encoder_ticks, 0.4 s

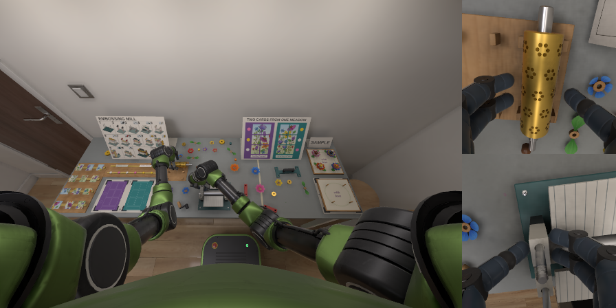R joints -44 14 79 28 -67 131, 419 169 84, -2 -4 -100, -3 -100 4, 21, tips 0 -19 145, 12 19 146, -12 20 146. L joints 18 15 71 16 -48 156, 602 363 46, 0 0 -100, 100 -1 0, 52, tips 0 35 145, 12 -34 147, -12 -34 146. Torso joints 746. Base. Head 0 57. Camera 104 2 938, 54 0 -84, 0 -100 0
1547,2206,2944,2370,1288,3536,21,0,-19,145,12,19,146,-12,20,146,2247,2215,2854,2225,1504,3819,52,0,35,145,12,-34,147,-12,-34,146,746,0,0,2048,2048,2700

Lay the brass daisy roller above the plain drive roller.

1547,2205,2971,2365,1266,3549,27,0,-23,145,12,21,146,-12,22,146,2247,2220,2817,2233,1535,3807,52,0,36,145,12,-34,147,-12,-34,146,746,0,0,2048,2048,2700
